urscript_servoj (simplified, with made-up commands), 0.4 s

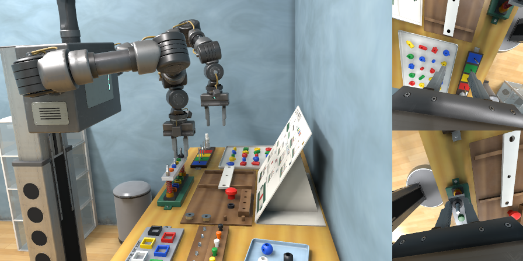R joints 98 -15 -109 98 -68 5 -67, 383 84 109, 0 0 -100, 100 0 0, 28. L joints 113 37 -121 112 -67 10 -108, 493 278 181, 1 0 -100, -100 0 -1, 54. Torso joints 720. Base. Camera 687 -1191 502, -18 96 -23, 98 17 -6
right: servoj([1.7121, -0.2679, -1.9087, 1.7104, -1.1810, 0.0831, -1.1741])
right: rq_move(191)
left: servoj([1.9658, 0.6426, -2.1127, 1.9619, -1.1774, 0.1739, -1.8762])
left: rq_move(131)
set_torso([0.720])
set_base([0.000, 0.000, 0.0000])

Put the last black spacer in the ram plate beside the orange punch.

right: servoj([1.7259, -0.2640, -1.8959, 1.7185, -1.1882, 0.0940, -1.1689])
right: rq_move(172)
set_base([0.000, 0.000, -0.0004])
